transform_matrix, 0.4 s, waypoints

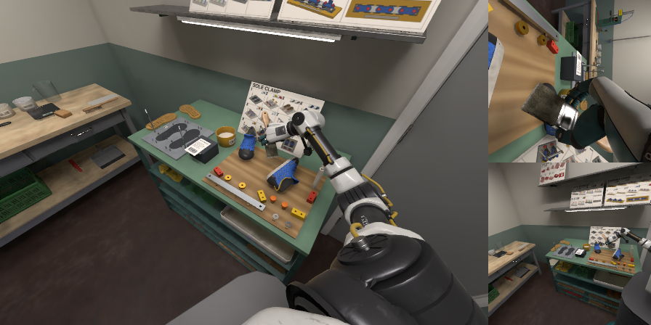R 556 -472 158, 60 -21 -77, 34 94 1, 45, tips 15 16 125, 24 75 125, 6 76 125, -10 43 56, -22 42 51. Base. Head -30 45. Camera 55 -50 670, 61 -35 -71, -50 -87 0
matrix: -0.722 0.344 0.600 0.556 0.270 0.939 -0.213 -0.472 -0.637 0.008 -0.771 0.158; gripper: 0.045; thumb: 0.015 0.016 0.125; index: 0.024 0.075 0.125; middle: 0.006 0.076 0.125; ring: -0.010 0.043 0.056; little: -0.022 0.042 0.051
base: 0.000 0.000 0.000
head: -0.524 0.785

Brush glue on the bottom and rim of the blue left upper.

matrix: -0.727 0.344 0.595 0.563 0.269 0.939 -0.214 -0.471 -0.632 0.004 -0.775 0.155; gripper: 0.030; thumb: 0.018 0.047 0.116; index: 0.022 0.059 0.122; middle: 0.006 0.062 0.121; little: -0.021 0.042 0.051
base: 0.001 0.000 0.000
head: -0.522 0.784
